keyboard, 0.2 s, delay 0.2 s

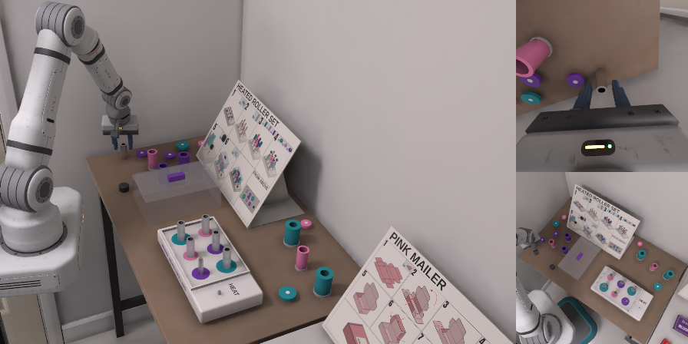R -393 1033 1669, -4 96 28, -99 -1 -12, 37. Base. Camera 1085, 3 56 83, 100 -5 0

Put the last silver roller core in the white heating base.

> f1
